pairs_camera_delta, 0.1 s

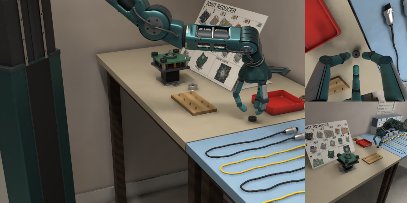R 314 18 1465, 3 92 38, -59 32 -74, 35, tips 0 -26 153, 23 13 152, -23 13 152. Base. Camera 1477, -3 -93 -38

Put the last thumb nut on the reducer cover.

position x=+0 y=+0 z=+0 rotation rx=-0.1 ry=+0.1 rz=-0.1 grip=+1 thumb thumb_x=+0 thumb_y=+0 thumb_z=+0 index index_x=+0 index_y=+0 index_z=-1 middle middle_x=-1 middle_y=+0 middle_z=+0 | base forward=+0 left=+0 turn_left=+0.0
